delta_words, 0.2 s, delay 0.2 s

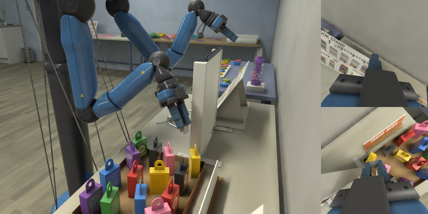R 77 361 739, 36 84 -41, -75 0 -66, 23. L 341 130 1158, 80 58 -16, -6 -18 -98, 0. Base. Camera 1301, 0 38 93, 100 0 0

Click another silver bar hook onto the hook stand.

R left 3 up 13 away 95 ccw 16 tipleft 1 close 13 L right 0 open 1 B500500500
